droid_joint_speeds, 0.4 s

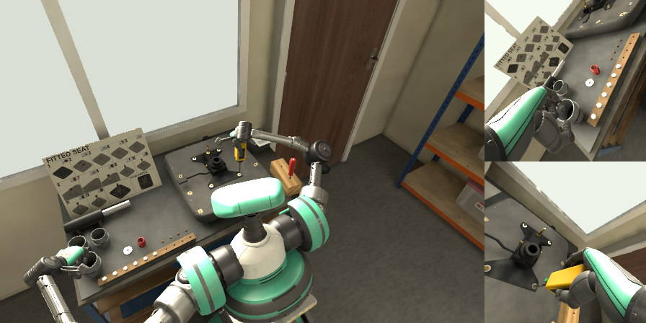R joints 126 50 -76 112 -109 105 -117, 542 -195 1012, -1 -15 -99, 98 -20 2, 36, tips 13 21 124, 21 71 125, 4 72 125, -12 72 122, -28 86 110. L joints 85 120 -62 104 128 -67 -46, 389 521 906, 0 1 -100, -87 49 0, 10, tips 17 -29 106, 18 -65 107, 6 -43 74, -10 -40 66, -21 -39 59. Torso joints 112. Base. Camera -294 310 1914, 60 -38 -71, -52 -86 2

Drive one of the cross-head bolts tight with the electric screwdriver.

[0.00, -0.01, -0.01, 0.00, -0.01, 0.01, 0.02, 0.78, 0.004, -0.002, 0.000, 0.000, 0.000, 0.000, 0.000, 0.000, 0.000, 0.000, 0.000, 0.000, 0.000, 0.000, 0.000, 0.00, 0.00, 0.00, 0.00, 0.00, 0.00, 0.00, 0.89, 0.000, 0.000, 0.000, 0.000, 0.000, 0.000, 0.000, 0.000, 0.000, 0.000, 0.000, 0.000, 0.000, 0.000, 0.000, 0.000, 0.000, 0.000, 0.000]
